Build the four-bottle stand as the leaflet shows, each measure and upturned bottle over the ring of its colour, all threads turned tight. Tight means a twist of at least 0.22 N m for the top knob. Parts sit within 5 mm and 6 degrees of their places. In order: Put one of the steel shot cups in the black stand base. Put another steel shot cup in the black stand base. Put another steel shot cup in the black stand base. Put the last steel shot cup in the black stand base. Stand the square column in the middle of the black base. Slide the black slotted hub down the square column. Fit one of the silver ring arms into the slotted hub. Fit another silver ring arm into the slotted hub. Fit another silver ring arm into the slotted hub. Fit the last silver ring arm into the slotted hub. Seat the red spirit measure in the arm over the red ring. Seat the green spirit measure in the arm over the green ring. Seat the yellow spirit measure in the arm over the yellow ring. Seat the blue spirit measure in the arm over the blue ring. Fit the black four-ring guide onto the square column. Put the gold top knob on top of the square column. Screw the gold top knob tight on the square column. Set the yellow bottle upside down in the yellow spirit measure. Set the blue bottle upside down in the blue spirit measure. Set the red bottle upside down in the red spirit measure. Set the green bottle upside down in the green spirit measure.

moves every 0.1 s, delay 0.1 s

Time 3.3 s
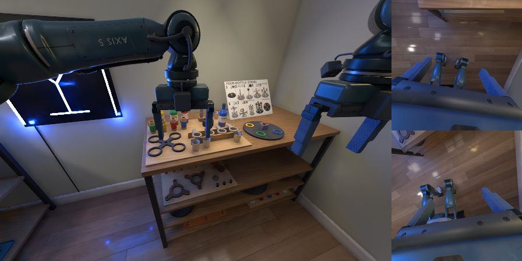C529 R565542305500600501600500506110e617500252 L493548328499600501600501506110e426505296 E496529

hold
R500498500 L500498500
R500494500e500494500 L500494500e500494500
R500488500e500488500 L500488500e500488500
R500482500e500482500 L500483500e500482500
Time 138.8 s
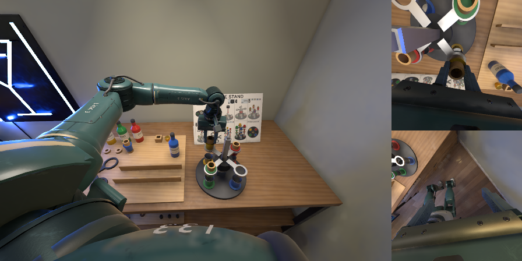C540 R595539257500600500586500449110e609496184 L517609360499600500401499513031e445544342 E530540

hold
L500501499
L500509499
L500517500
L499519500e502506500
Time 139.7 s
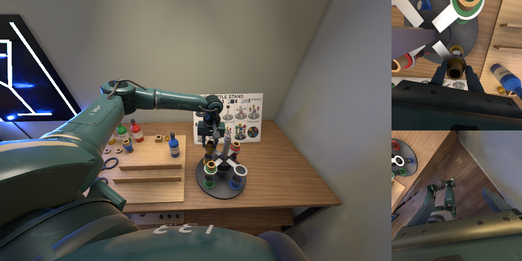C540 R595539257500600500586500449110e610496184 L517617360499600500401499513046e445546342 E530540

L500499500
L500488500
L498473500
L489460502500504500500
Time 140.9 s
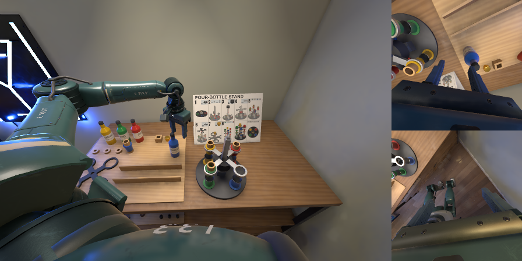C540 R595539257500600500586500449110e610496184 L478603367500600500421500561054e414542332 E530540

L439511511501524500500
L439510511501524500500
L439510511501525501500
L438511511500525501500
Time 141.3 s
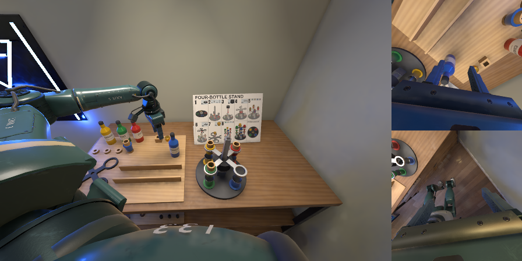C540 R595539257500600500586500449110e610496184 L452608371500600500446500584054e399544321 E530540

L438511511500525500500
L438511511501525500500
L438510511501525500500
L440510511501524501500
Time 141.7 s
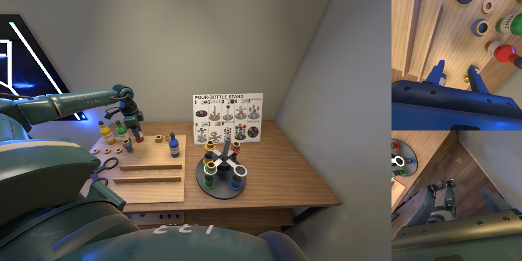C540 R595539257500600500586500449110e610496184 L426613376500600500479500598054e391544312 E530540

L444511511501522501500
L458515508501517501500
L476517504500510500500
L491512502
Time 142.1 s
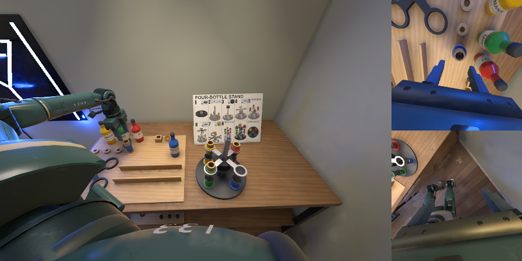C540 R595539257500600500586500449110e610496184 L405618379499600500507500600054e389544308 E530540

L498504500
L500500500500501501500
hold
hold
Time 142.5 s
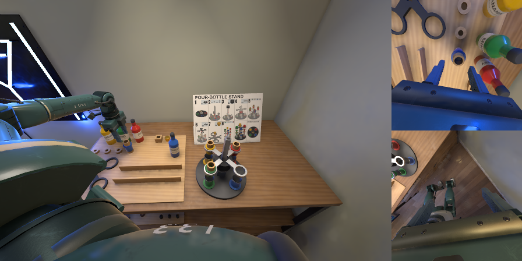C540 R595539257500600500586500449110e610496184 L404620379499600500509500600054e389545309 E530540

L500508502
L500517503501499499500
L499525503
L499528502
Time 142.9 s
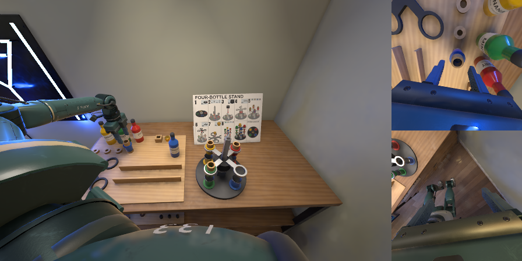C540 R595539257500600500586500449110e609496184 L404625380500600500509500600054e390545310 E530540

L500525501
L500520500500500500472
L500511500
hold
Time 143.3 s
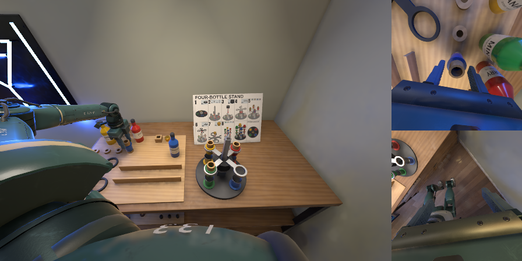C540 R595539257500600500586500449110e609496184 L404634380500600500509500600048e392547313 E530540

hold
hold
hold
L501498500
L501487500500500500494
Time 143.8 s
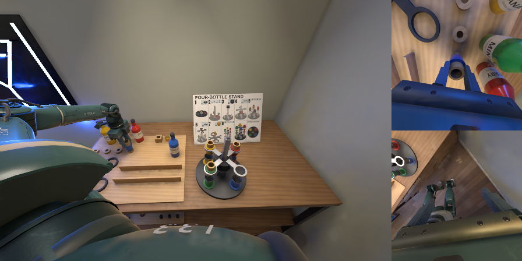C540 R595539257500600500586500449110e609496184 L404634381500600500509500600031e393547313 E530540

L504474498
L518470486500501499500
L534474472500503499500
L545481463500504500500
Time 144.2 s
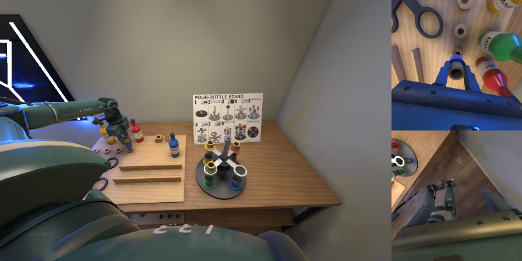C540 R595539257500600500586500449110e610496184 L407626378500600500509500600031e390545310 E530540

L550486460499504500500
L552489458499503500500
L551489459499503500500
L551489458499504499500
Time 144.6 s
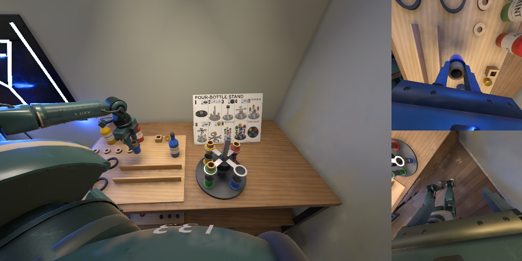C540 R595539257500600500586500449110e609496184 L426619363499600501515499599031e385543303 E530540

L551489458499504499500
L551490458499504500500
L551489459499504500500
L551489459499504500500
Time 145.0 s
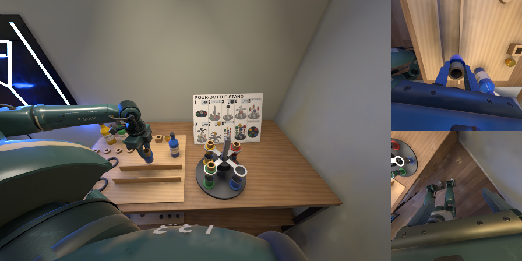C540 R595539257500600500586500449110e610496184 L448615346499600501520499598031e387543305 E530540

L551489459499504500500
L550489459499503500500e529504537
L550489459499503500500e537502541
L550489461499504500500e547503543
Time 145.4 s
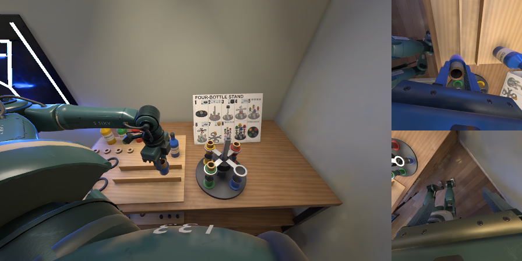C540 R595539257501600500586500449110e610496184 L469610328499600501525499597031e396546317 E530540

L552490463499504500500e560505544
L555489471499504500500e568501541
L558489480500504500500
L563488492500504500500
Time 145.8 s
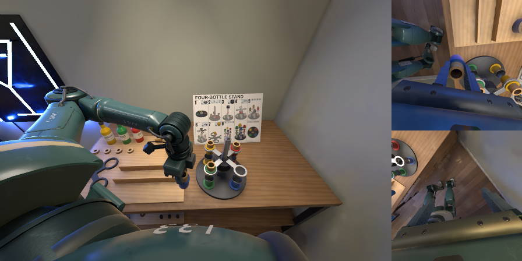C540 R595539257500600500586500449110e610496184 L492606314499600501531500595031e420547335 E530540

L563489504500504500500
L563490517500504499500
L560492527500504499500
L558492533500504499500
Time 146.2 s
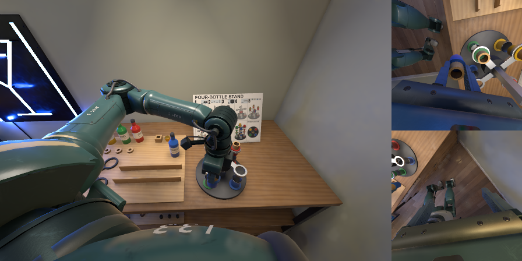C540 R595539257501600500586500449110e609496184 L518601314499600500536500593031e449546343 E530540

L556493535501504499500
L547498530501504499500
L535504523
L520511515
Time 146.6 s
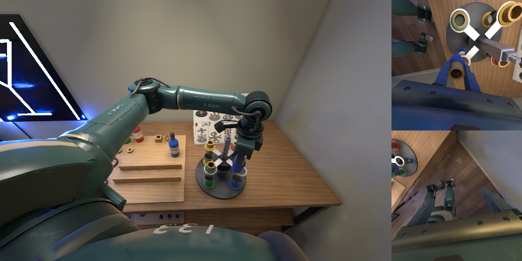C540 R595539257501600500586500449110e609496184 L540598326499600500541501591031e467545341 E530540

L507514507
L500510502
L498504500500501499500
Le497496501
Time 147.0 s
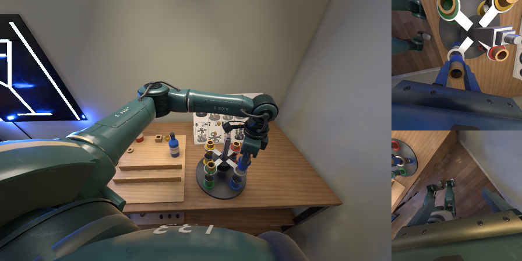C540 R595539257500600500586500449110e609496184 L545603330499600500542500591031e472547340 E530540

L500500501500500500500
hold
hold
L498505499
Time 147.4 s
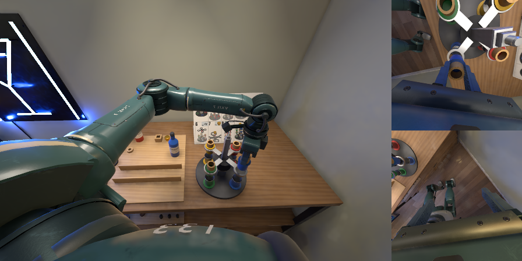C540 R595538257500600500586500449110e609496184 L545602330500600500542500591031e471546341 E530540

L497509498
L498510498
L500508499
L500508500
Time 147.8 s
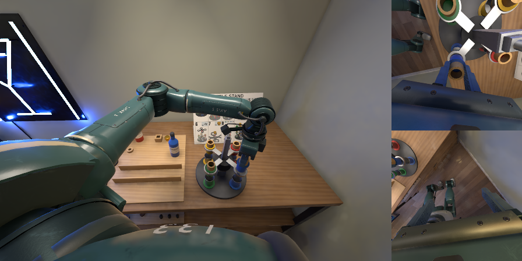C540 R595538257500600500586500449110e609496184 L545605329500600500542500591031e471547341 E530540

L500508500
L500506500
L500502500
hold
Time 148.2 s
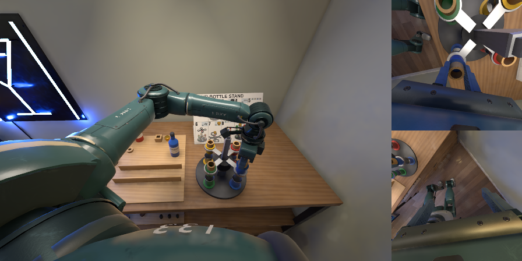C540 R595538257500600500586500449110e609496184 L545608329500600500542500591031e471549341 E530540

hold
hold
L500509500
L500518500
L500520500
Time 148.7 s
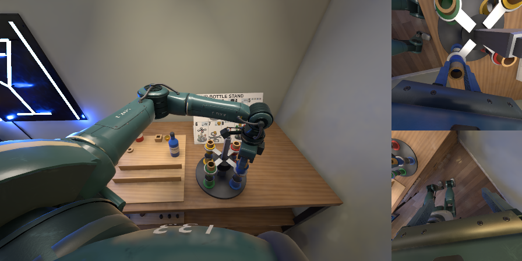C540 R595538257500600500586500449110e609496184 L545609329500600500542500591031e471549341 E530540

L500515501500500500519
L500508500
hold
hold
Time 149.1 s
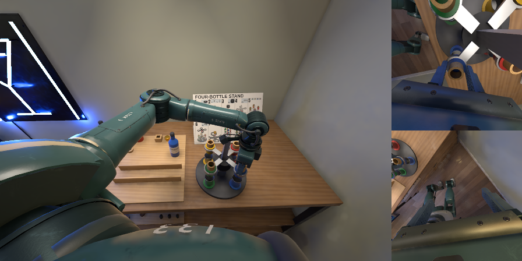C540 R595538257500600500586500449110e609496184 L545616330499600500542500591046e471552340 E530540

L500498500
L500487500
L498473500
L488460499500499500500
